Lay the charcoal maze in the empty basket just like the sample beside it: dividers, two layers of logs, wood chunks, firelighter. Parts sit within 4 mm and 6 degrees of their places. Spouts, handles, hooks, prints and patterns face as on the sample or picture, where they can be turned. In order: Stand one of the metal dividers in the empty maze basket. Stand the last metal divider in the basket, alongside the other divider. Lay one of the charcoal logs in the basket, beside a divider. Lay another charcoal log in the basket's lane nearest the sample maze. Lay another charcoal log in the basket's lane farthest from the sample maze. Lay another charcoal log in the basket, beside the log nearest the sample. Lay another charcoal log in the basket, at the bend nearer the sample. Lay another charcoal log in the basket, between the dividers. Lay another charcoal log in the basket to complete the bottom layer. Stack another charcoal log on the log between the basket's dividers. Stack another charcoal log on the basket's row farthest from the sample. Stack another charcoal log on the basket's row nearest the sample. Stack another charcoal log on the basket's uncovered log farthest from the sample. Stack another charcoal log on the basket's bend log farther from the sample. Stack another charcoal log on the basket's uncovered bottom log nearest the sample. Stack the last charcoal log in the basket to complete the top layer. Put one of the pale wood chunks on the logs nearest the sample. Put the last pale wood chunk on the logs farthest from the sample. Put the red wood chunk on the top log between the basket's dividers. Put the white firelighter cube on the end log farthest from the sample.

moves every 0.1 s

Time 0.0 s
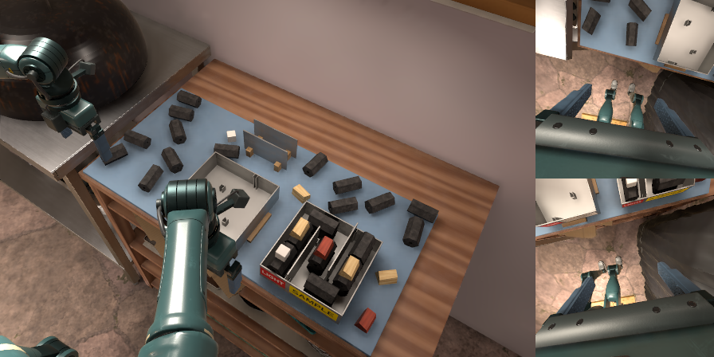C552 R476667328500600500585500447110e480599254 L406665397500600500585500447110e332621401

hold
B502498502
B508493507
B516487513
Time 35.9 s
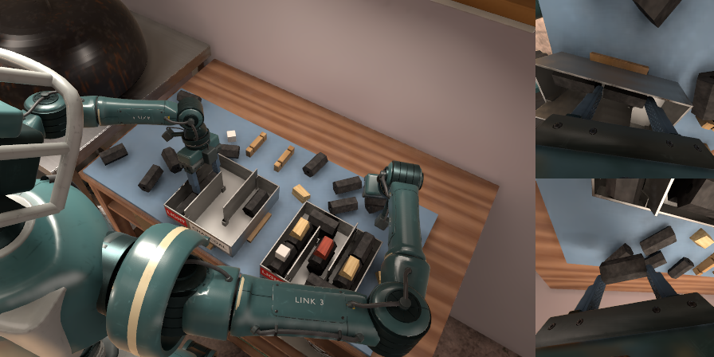C552 R572704394508590543401503513070e548645299 L462724417509597477556514581074e386657412

R459492496498485502500 L496495496492502505500
R459491496499485501500 L496498495
R459492496499485501500 L496499496
R459493496499485502500 L498497498
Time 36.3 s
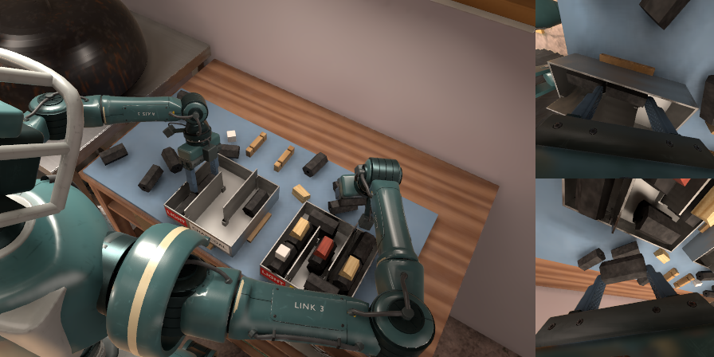C552 R554701393497591541401501490070e547643296 L460722415504595470557522579074e387657411

R460494496499486502500 L499486499
R459493496500485502500 L497475501501501500500
R459493496500485501500 L482473508503503500500
R460494496500485501500 L466479515504504499513
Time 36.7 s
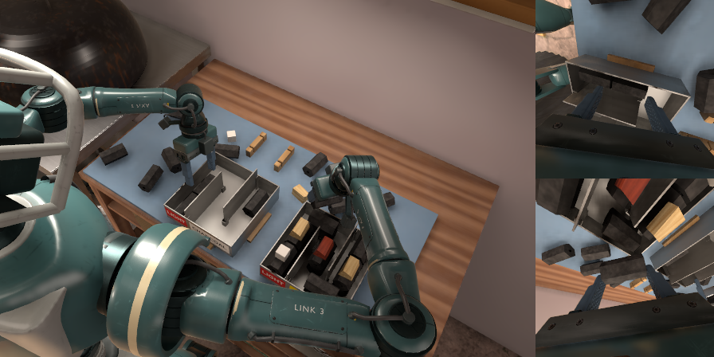C552 R537698390486591539405499468070e547643295 L457714416503596472559521578074e383653413

R459495497501485502500 L455488521505506499500
R460495496501485502500 L450495523506507499500
R460496496501485502500 L449500522507507499500
R459496496502485502500 L448502523507507500500
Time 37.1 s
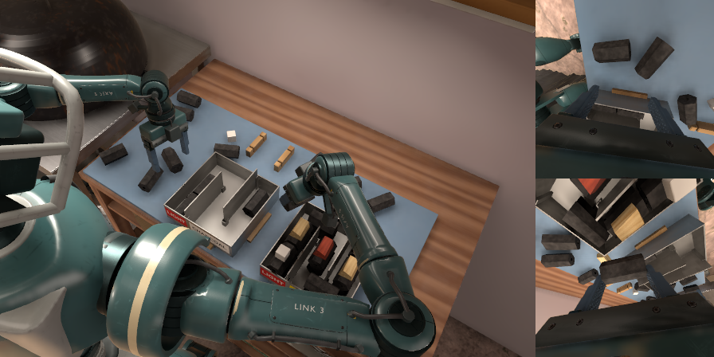C552 R519696389476590536415498447070e547643296 L436711425503598481566512574087e362649417

R460496496503486502500e501500507 L449504523507507500500
R461497496503486502500e501499508 L449504523507507500500
R460499496503486503500 L448505523506508501500
R460501495503485503500 L448507523506508501500
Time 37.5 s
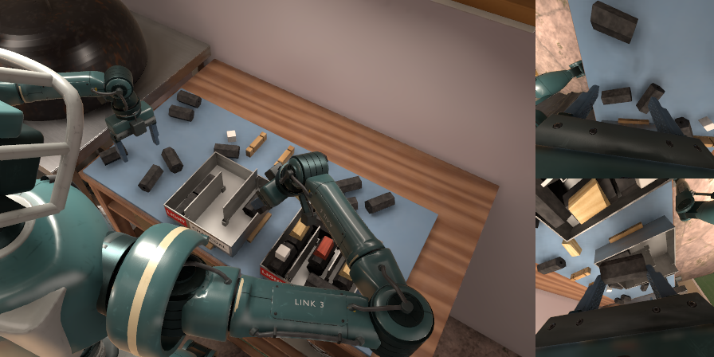C552 R502695387466588533428498431070e548644299 L414712435501600491574505567087e343647415

R460503495503485502500 L449510522507507501500
R462505496503487502500 L452511521506506501500
R472509497503490502500 L463512516504505500500
R484511498502494502500 L477511510503503500500
